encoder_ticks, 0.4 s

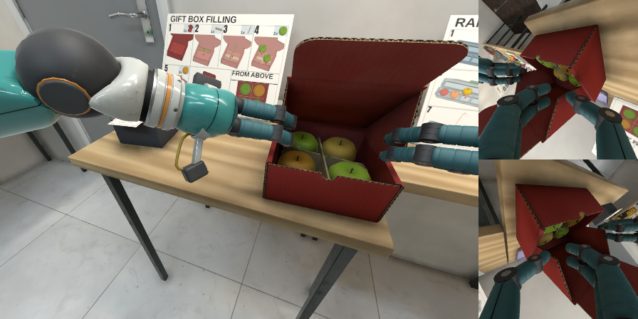R joints 32 61 -42 123 38 -26 -38, 463 -102 125, 59 68 -44, -50 73 47, 23, tips 0 -21 146, 12 19 147, -12 20 147. L joints 27 50 -37 126 -145 36 138, 450 67 127, 59 -68 -43, 49 73 -48, 22, tips 0 20 145, 12 -19 147, -12 -19 146. Torso joints 470. Base. Head 20 37. Camera 189 30 274, 75 27 -61, 34 -94 0
2408,2742,1568,3450,2483,1750,1611,23,0,-21,146,12,19,147,-12,20,147,2356,2622,1629,3480,394,2453,3618,22,0,20,145,12,-19,147,-12,-19,146,470,0,0,2048,2276,2472

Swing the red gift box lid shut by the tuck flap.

2408,2910,1575,3508,2619,1828,1624,22,0,-21,145,12,19,147,-12,19,147,2329,2753,1690,3566,500,2465,3605,22,0,20,145,12,-19,147,-12,-19,146,470,0,0,2048,2276,2471
